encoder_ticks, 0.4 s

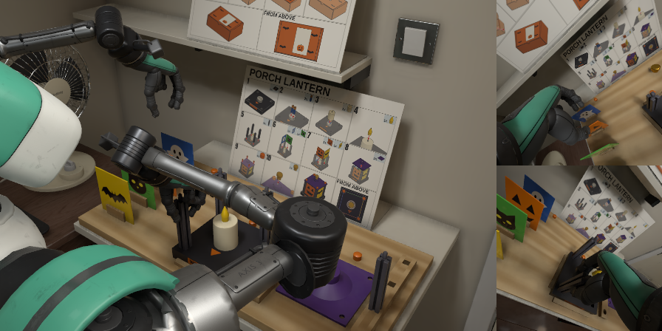R joints 91 15 -85 110 -132 99 -87, 446 70 966, 1 1 -100, 100 -6 1, 15, tips 15 30 125, 24 60 126, 6 61 125, -10 42 56, -22 42 51. L joints 127 55 -104 100 82 -71 45, 574 228 1106, 0 1 -100, -100 2 0, 40, tips 15 -19 124, 24 -74 125, 7 -74 125, -10 -41 66, -21 -39 59. Torso joints 242. Base. Camera -119 -508 1556, 69 51 -52, 59 -81 0
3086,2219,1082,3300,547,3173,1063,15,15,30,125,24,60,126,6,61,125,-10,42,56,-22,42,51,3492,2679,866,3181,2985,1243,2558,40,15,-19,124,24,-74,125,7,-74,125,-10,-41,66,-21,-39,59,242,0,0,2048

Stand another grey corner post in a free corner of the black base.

3087,2219,1083,3300,547,3174,1063,18,15,30,125,24,62,126,6,63,125,-11,43,56,-21,41,51,3492,2679,866,3182,2985,1243,2558,40,15,-19,124,24,-75,125,7,-74,125,-10,-41,66,-21,-39,59,242,0,0,2048
